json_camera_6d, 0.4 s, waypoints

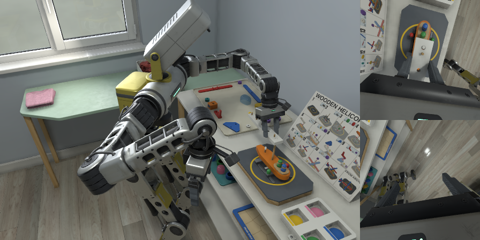R 59 178 757, 4 82 57, -34 54 -77, 110. L 387 55 1167, 14 94 31, -95 22 -24, 41. Base. Camera 917, -4 -82 -57
{"right": {"position": [0.059, 0.178, 0.757], "rotation": [0.940, 0.158, -0.302, -0.338, 0.545, -0.768], "gripper": 0.110}, "left": {"position": [0.387, 0.055, 1.167], "rotation": [0.290, 0.261, -0.921, -0.947, 0.220, -0.236], "gripper": 0.041}, "base": [0.000, 0.000, 0.000]}

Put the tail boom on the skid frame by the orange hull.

{"right": {"position": [0.059, 0.178, 0.757], "rotation": [0.940, 0.158, -0.302, -0.338, 0.545, -0.768], "gripper": 0.110}, "left": {"position": [0.388, 0.094, 1.195], "rotation": [0.291, 0.261, -0.920, -0.946, 0.220, -0.236], "gripper": 0.031}, "base": [0.000, 0.000, 0.000]}
